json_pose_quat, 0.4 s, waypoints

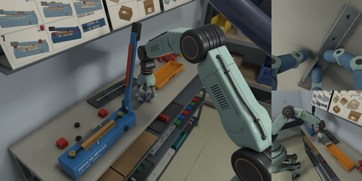R 495 -234 858, -2 3 -100, 100 -2 -2, 27, tips 0 -22 147, 18 11 146, -18 11 146. Base. Camera 51 494 1489, 47 -68 -57, -82 -58 1
{"arm": {"position": [0.495, -0.234, 0.858], "rotation": [0.017, -0.714, -0.700, -0.002], "gripper": 0.027, "thumb": [0.000, -0.022, 0.147], "index": [0.018, 0.011, 0.146], "middle": [-0.018, 0.011, 0.146]}, "base": [0.000, 0.000, 0.000]}

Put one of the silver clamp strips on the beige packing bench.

{"arm": {"position": [0.491, -0.227, 0.876], "rotation": [0.003, -0.714, -0.700, -0.010], "gripper": 0.030, "index": [0.019, 0.011, 0.147], "middle": [-0.022, 0.012, 0.147]}}
